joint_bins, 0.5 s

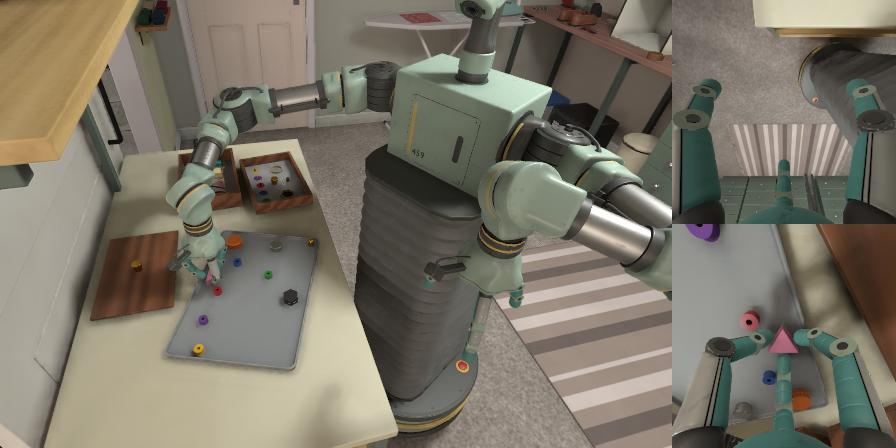R joints 82 40 -96 81 -122 92 -66, 561 -273 26, 0 0 -100, -17 -98 0, 28, tips 0 -22 146, 19 11 147, -19 11 146. L joints 102 60 -82 129 -117 125 -62, 364 270 240, 0 0 -100, 0 -100 0, 142, tips 0 82 147, 71 -41 147, -71 -41 147. Torso joints 390. Base. Camera 802 389 764, -53 -53 -66, -72 69 3

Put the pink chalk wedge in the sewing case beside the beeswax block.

128 128 128 128 128 128 128 8 128 134 128 122 125 128 133 125 128 128 128 128 128 128 128 128 255 128 128 128 128 128 128 128 128 128 128 128 128 128
